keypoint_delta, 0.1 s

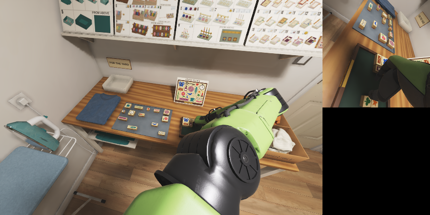R 291 749 460, 27 96 5, -81 20 56, 17, tips 15 25 125, 15 69 126, 7 44 74, -10 40 66. Base. Head -52 49. Camera 828, 0 75 66, 100 0 0

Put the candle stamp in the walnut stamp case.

R476500503509494492527494498t500500500i500500500m500500500r500500500 B500500500 E501500
